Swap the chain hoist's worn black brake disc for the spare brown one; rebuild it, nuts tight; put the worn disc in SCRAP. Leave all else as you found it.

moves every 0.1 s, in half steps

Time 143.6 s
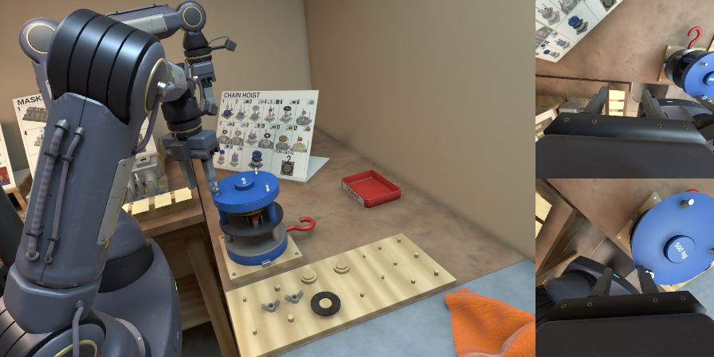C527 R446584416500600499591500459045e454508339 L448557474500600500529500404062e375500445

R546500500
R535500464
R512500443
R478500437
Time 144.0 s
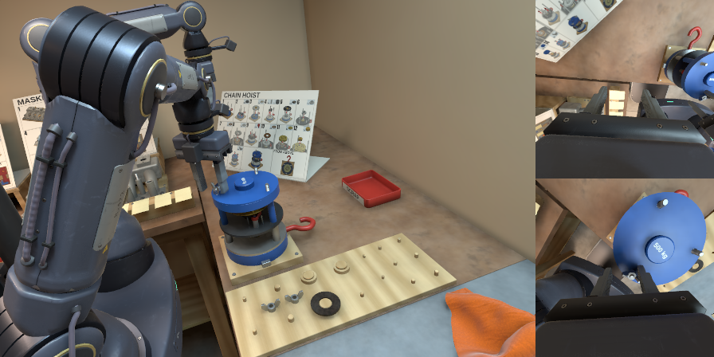C527 R452584409500600500591500459046e455508334 L448557474500600500529500404062e375500445

R455498457
R449498494
R462500531
R489500554
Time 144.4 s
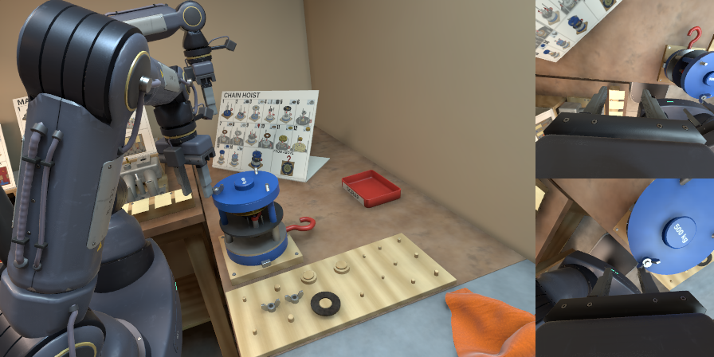C527 R444584410500600500591500459046e452506334 L448556474500600500529500404062e375500445

R521498553
R544498533
R546500497
R531500462e511498462
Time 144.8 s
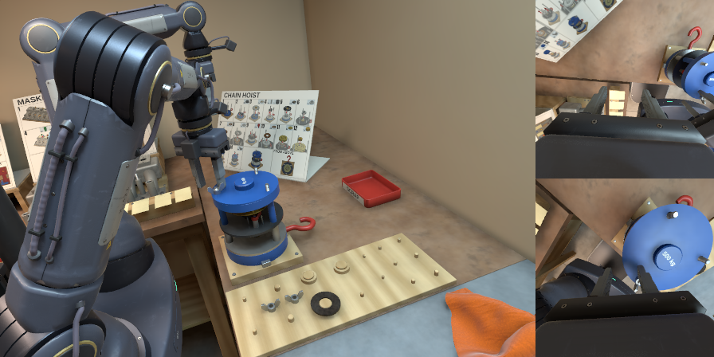C527 R451584415500600500591500459045e455509340 L448557475500600500529500404062e375500445

R507500443e500488447
R474498441
R453498462
R447498500
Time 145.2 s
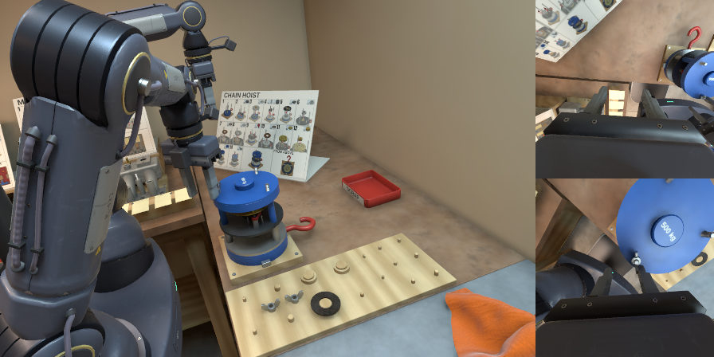C527 R446584406500600500591500459046e453506330 L448556474500600500529500404062e375500445

R466500533
R495500556
R524500551
R546498529
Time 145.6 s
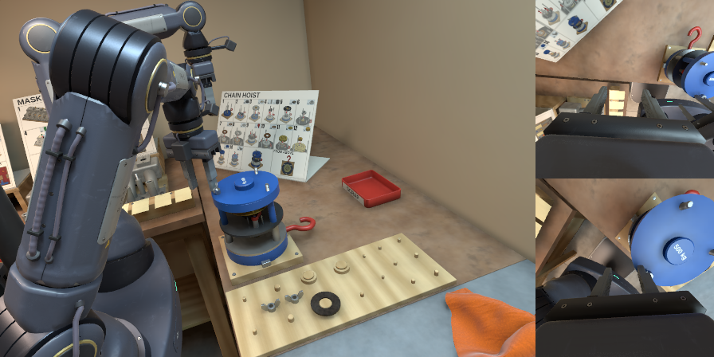C527 R447584416500600499591500459045e454508340 L448557474500600500529500404062e375500445

R546500492
R529500458
R507498443
R484498443
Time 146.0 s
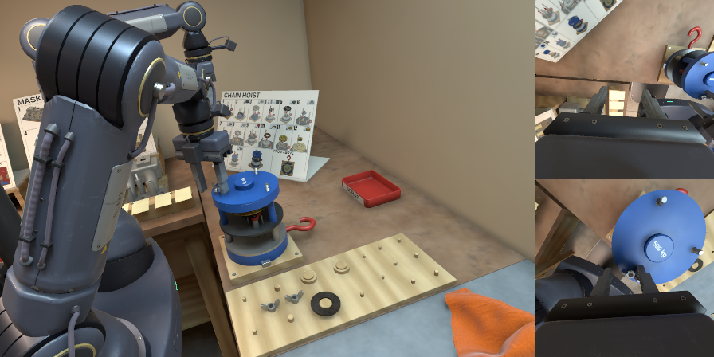C527 R452584409500600500591500459046e455507334 L448557474500600500529500404062e375500445

R469500458
R469500478
R487498493
R514498501
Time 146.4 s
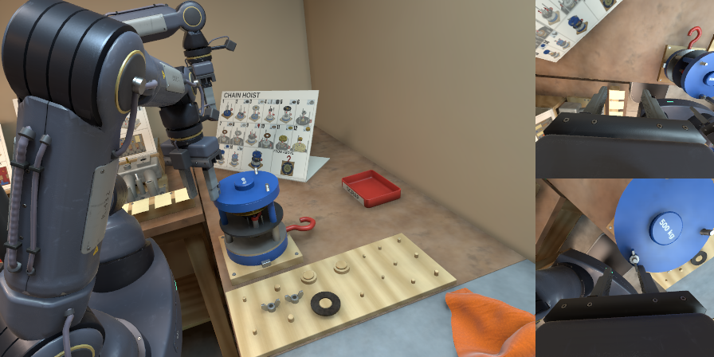C527 R448584405500600500591500459046e453505329 L448557474500600500529500404062e375500445

R532498507e519512505
R532500516
R522500515
hold
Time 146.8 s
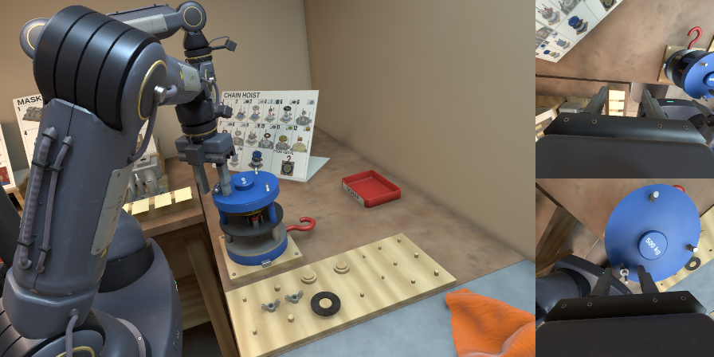C527 R454584408500600500591500459046e456508332 L448557474500600500529500404062e375500445

R500498500
R499498498502500499460 L498498497
R499498498500500500460
R498498497500500500460
hold
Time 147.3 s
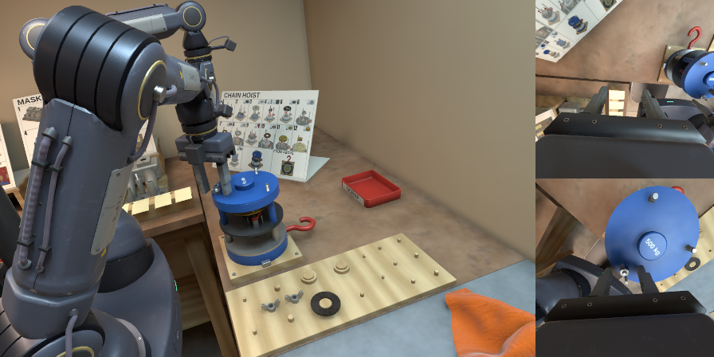C527 R454584408500600500591500459040e456508332 L448557474500600500529500404062e375500445

R499500498500500500460
R499500498
hold
hold
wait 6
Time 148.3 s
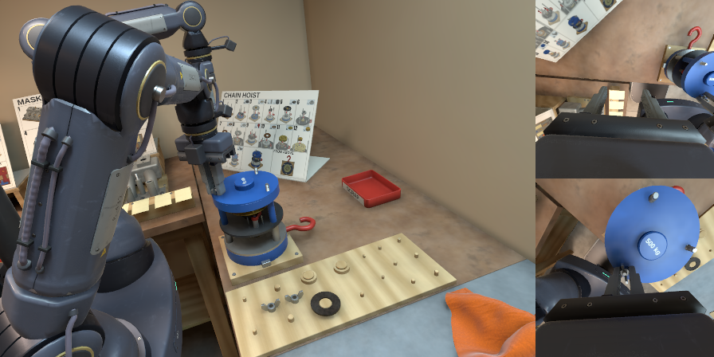C527 R454584408500600500591500459015e456508332 L448557474500600500529500404062e375500445

R499500498502516499500
R499500498502538499500
R499500498500564500500
R499500498500588500500
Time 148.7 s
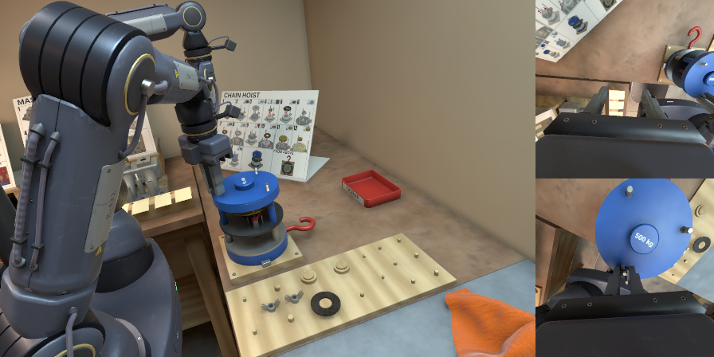C527 R454584408500600500571500429015e454506332 L448557474500600500529500404062e375500445

R499500498500600500500
R501498497500602500500
R501498497500596500500
R501498497500588500500
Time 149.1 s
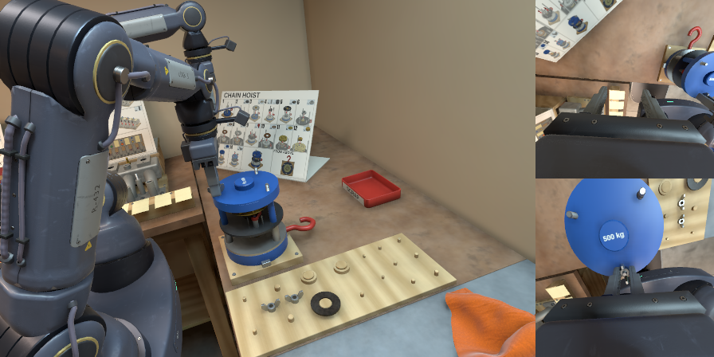C527 R454584409499600500506500400015e448504333 L448557474500600500529500404062e375500445

R500498496499580498500e486494503
R500498496499576498500
R498498497500574500500
R498498497500568500500
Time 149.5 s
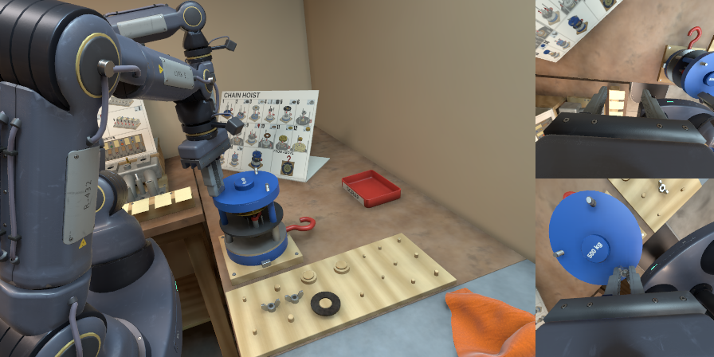C527 R455584408500600500452500412014e445502334 L448557474500600500529500404062e375500445

R498498497500558500500
R498498497500544500500
R498498497500526500500
hold
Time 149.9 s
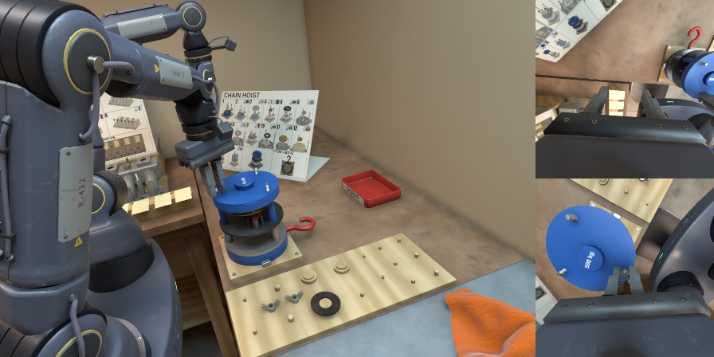C527 R454584409500600500432500427015e443502335 L448557474500600500529500404062e375500445

hold
R498498497500504500500
hold
hold
R498498497500504500515
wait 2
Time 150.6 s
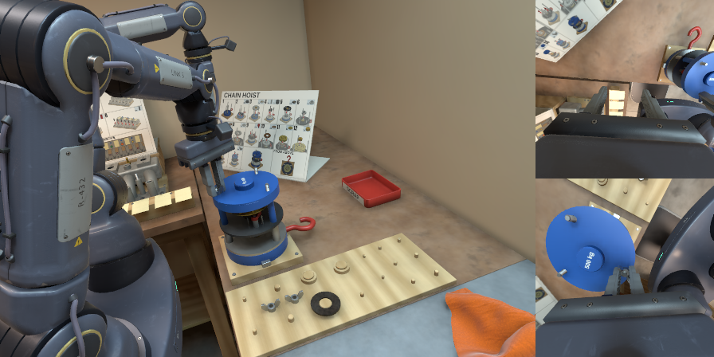C527 R454584409500600500431500428016e442501335 L448557474500600500529500404062e375500445

hold
hold
hold
R499490498
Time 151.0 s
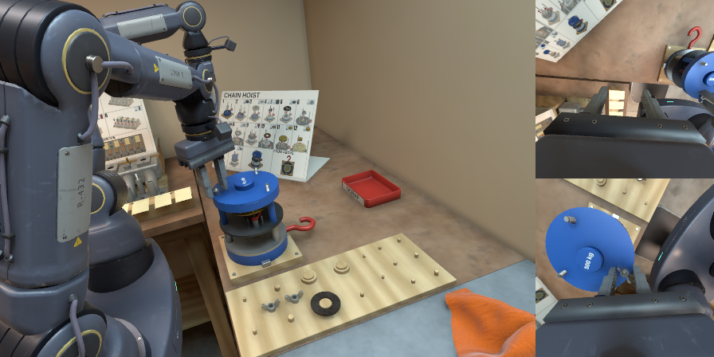C527 R454584408500600500430500428030e442501335 L448557474500600500529500404062e375500445

R499474498
R501450490502494499500
R507426480500486500500
R519440457500478500500
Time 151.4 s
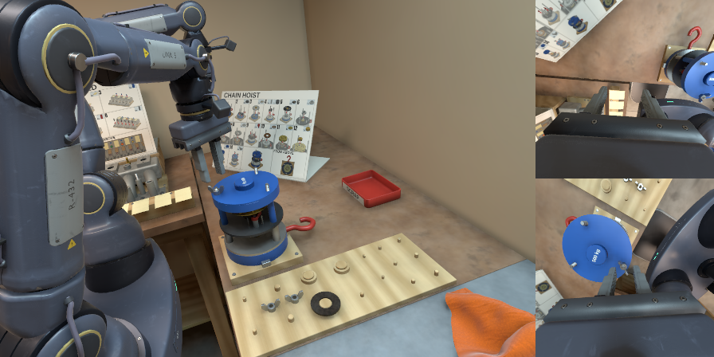C527 R456572406500600500436500424030e441500331 L448557474500600500529500404062e375500445

R534484430500470500500
R542524416500464500500
R540548420500460500500
R536562425499456498500
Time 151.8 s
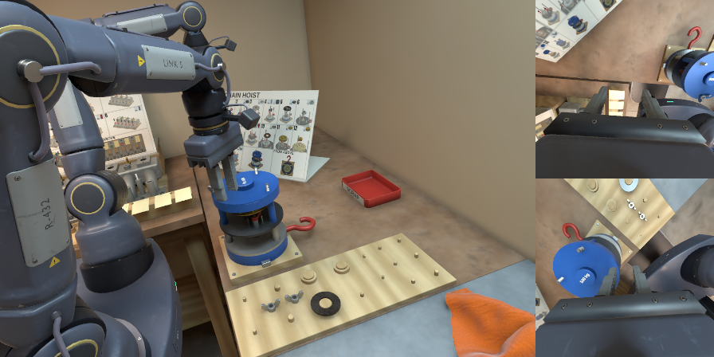C527 R465578389500600500459500409030e440500318 L448557474500600500529500404062e375500445

R533570429499452498500
R532576434500452500500
R530578439500454500500
R528584443500454500500
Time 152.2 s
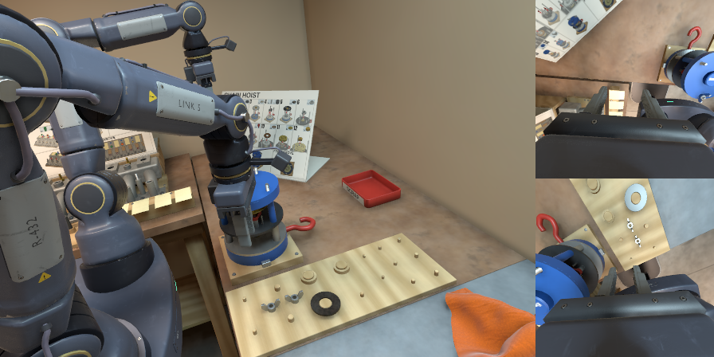C527 R472596375500600500494500400030e442501312 L448557474500600500529500404062e375500445

R524586450500456500500
R521588456499460498500
R516590463499464498500e549522509
R511578475500474500500
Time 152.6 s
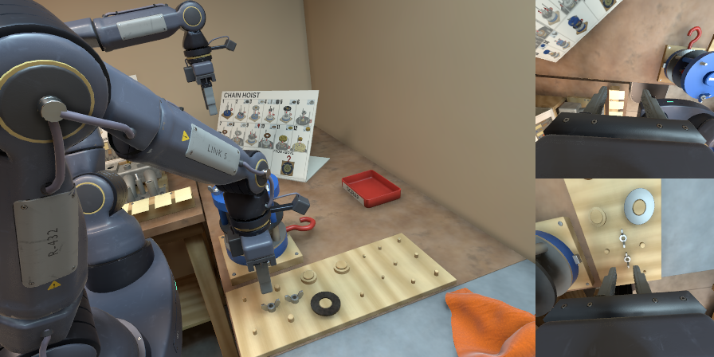C527 R477616366500600500523500403030e451504313 L448556474500600500529500404062e375500445

R506560485500484500500
R502534495500492500500
R499512498
hold
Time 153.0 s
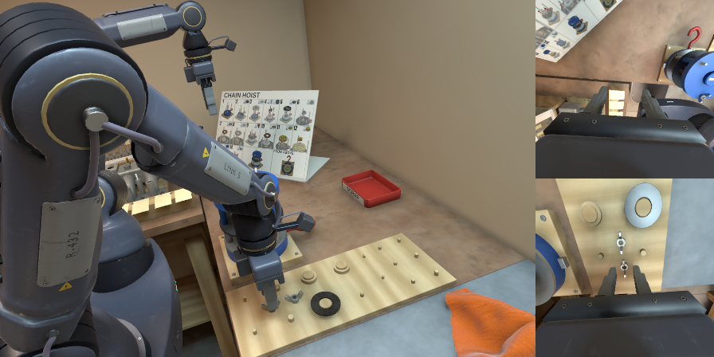C527 R478622365499600500528500404030e456507315 L448556474500600500529500404062e375500445

hold
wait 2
R497510499
R497522499
R498526501
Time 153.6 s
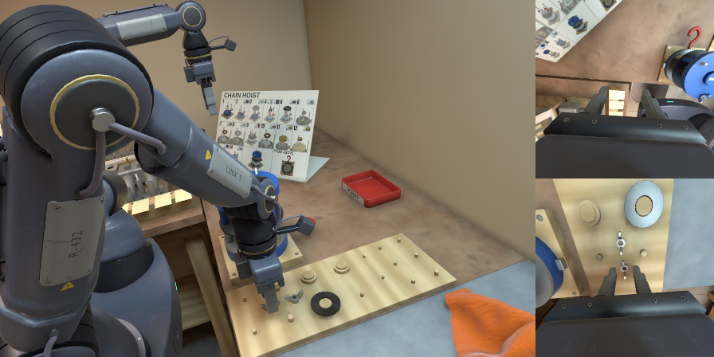C527 R478625365499600500528500404030e458508317 L448557474500600500529500404062e375500445

R498524501501500497500
R499514498
R499504498
hold
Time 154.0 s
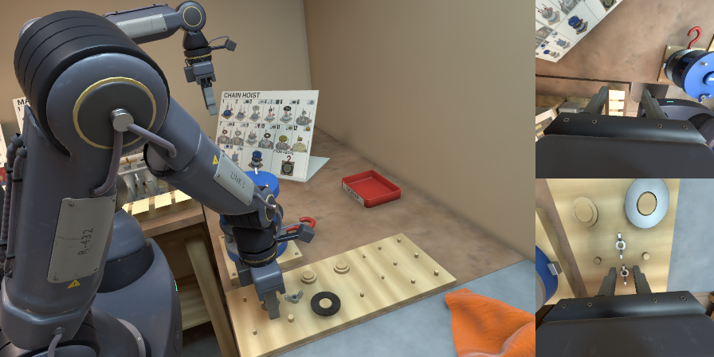C527 R478628366500600500528500404030e460509319 L448557474500600500529500404062e375500445

R499498498500500500470
hold
hold
hold
R497500499
